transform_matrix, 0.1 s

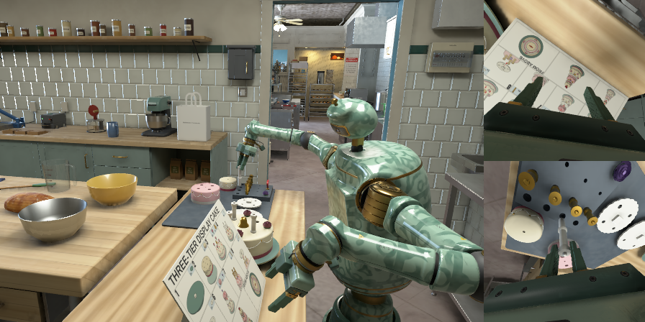R 494 -583 157, 32 21 -92, -57 82 -1, 22. L 401 401 134, 51 -28 -81, -3 94 -34, 80. Base. Camera 473 1105 637, 1 -97 -26, -100 -1 1
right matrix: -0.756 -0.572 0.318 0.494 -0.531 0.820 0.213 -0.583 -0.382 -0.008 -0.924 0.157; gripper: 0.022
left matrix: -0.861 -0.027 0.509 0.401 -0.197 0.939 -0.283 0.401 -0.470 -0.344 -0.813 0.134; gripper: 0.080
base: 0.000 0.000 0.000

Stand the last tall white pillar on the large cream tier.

right matrix: -0.754 -0.576 0.316 0.502 -0.531 0.818 0.223 -0.530 -0.387 0.000 -0.922 0.168; gripper: 0.000
left matrix: -0.860 -0.027 0.509 0.401 -0.197 0.939 -0.283 0.401 -0.470 -0.344 -0.813 0.134
